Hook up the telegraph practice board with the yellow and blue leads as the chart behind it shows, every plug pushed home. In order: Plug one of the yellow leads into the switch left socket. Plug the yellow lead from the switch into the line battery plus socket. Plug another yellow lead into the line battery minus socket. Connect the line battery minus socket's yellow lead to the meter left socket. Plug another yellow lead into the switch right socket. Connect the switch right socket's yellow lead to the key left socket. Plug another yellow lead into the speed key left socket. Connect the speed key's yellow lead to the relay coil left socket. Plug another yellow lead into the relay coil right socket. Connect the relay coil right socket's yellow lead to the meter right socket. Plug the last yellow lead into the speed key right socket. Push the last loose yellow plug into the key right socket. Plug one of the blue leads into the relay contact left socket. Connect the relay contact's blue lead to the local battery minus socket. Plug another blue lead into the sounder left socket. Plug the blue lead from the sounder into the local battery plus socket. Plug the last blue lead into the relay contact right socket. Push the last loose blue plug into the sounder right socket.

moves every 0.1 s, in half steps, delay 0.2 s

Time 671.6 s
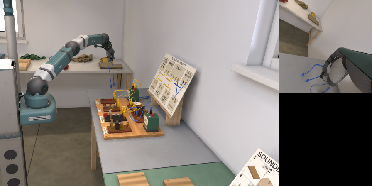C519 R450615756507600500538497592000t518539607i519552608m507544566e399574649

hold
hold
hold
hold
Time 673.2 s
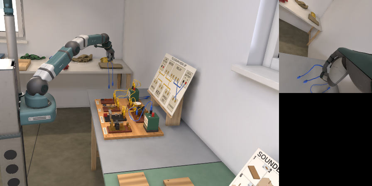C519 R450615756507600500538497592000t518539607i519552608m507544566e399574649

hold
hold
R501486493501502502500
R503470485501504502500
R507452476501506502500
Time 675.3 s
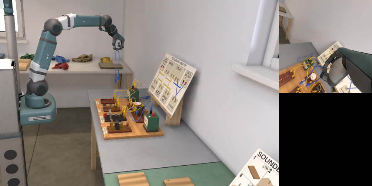C519 R471579683499600507580497560000t518539607i520551608m507545564e384538601

R543506370503532501500
R543508370503534501500
R544510367504534503500
R545512369503534501500
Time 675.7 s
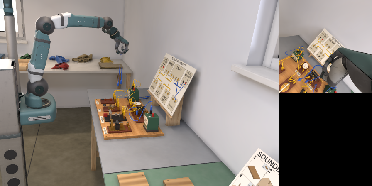C519 R479580655499600510592497539000t518539607i519551608m507545563e378535592

R546514370503536501500
R546516370504536500500
R546518372504536500500
R549520373504536500500
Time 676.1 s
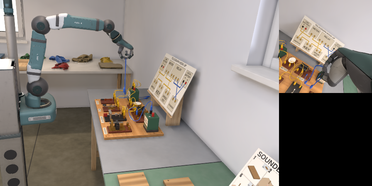C519 R488582629501599513599497513000t518539607i519551608m507545563e375535588

R550524375506536499500
R552526374506536499500
R552528374506536499500
R553530376507534496500
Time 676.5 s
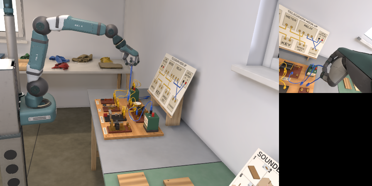C519 R498587603505598518599497486000t518539607i519551608m507545563e378535586

R553532376507532496500
R556538376507530496500
R559544379504528495500
R558550382504526495500
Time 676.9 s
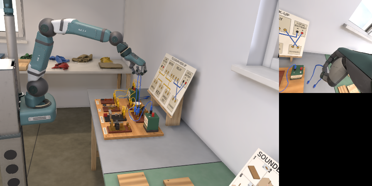C519 R509593578511597521592498461000t518539607i519551608m507545563e387537583

R558554384504524495500
R561558387504524495500
R561560391504520495500
R554558402503518496500
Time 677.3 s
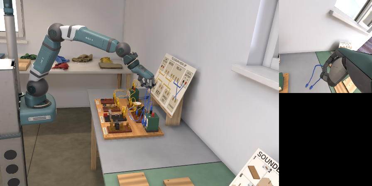C519 R521603553518596523582498443000t518539607i519551608m507545563e401542576

R547550415503514496500
R540540431500512496500
R531534444501508497500
R522524461501506497500t500506497
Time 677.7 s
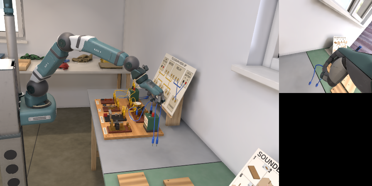C519 R533615533523595523574499433000t518539607i519551608m507545563e415552567

R514516472501504497500i501495497
R508510482t501504498i501497498
R506504490499502498500m500499502
R502504495t500504498
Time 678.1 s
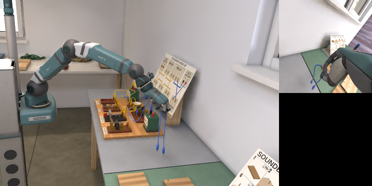C519 R538621524525594522570498429000t518539607i519551608m507545563e421559563

Rm500499503
R500500500
hold
hold
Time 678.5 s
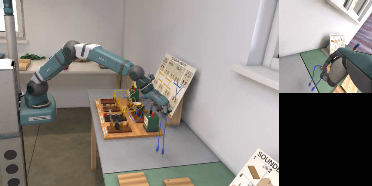C519 R539622522526594522570497428000t518539607i520551608m507544565e422560562

R497516511
R493536520500498500500
R486550533500496500500
R483558544500494500500
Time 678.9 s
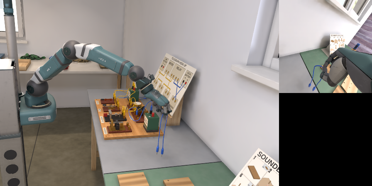C519 R539623523526594522570497428000t518539607i520551608m507544566e422559563

R478556555500492500500
R474552562501492502500
R473550563501492502500
R475548564500492500500
